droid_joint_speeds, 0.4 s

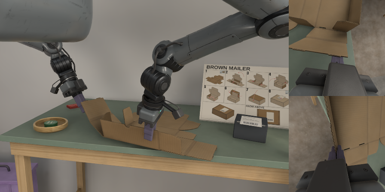R joints 75 34 -110 113 -50 -32 62, 406 -80 70, 25 21 -94, 96 8 28, 7. L joints 64 64 -89 103 -49 9 40, 436 236 103, 4 -54 -84, -100 -8 0, 0. Torso joints 617. Base. Camera -244 -423 376, 85 48 -23, 49 -87 2

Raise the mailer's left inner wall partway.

[-0.06, -0.04, -0.03, -0.08, 0.06, -0.04, -0.06, 1.00, 0.15, -0.37, 0.02, 0.18, -0.08, -0.28, 0.50, 0.99, 0.001, 0.000, 0.000, 0.000]
